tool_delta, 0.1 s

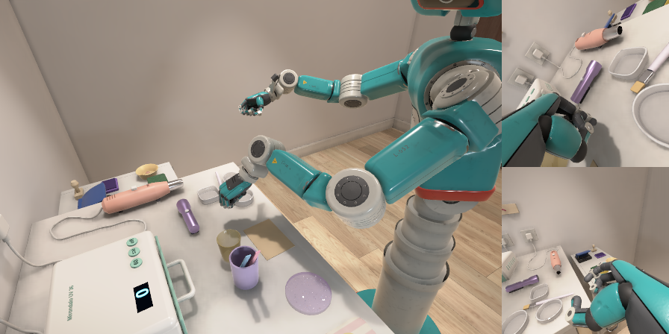R -25 301 773, -30 50 -81, -94 0 35, 13, tips 11 15 72, 11 47 73, 4 29 50, -7 26 44, -14 26 39. L -71 418 512, -5 100 6, 98 4 21, 0, tips 14 -29 53, 11 -31 82, 4 -29 50, -7 -27 44, -15 -25 39. Camera 459, -3 52 85, 100 6 0

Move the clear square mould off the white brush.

R500500500500500500499t500500500i500500499m500500500r500500500l500500500 L501499495498498490500t500500501i500500500m500500500r500500500l500500500
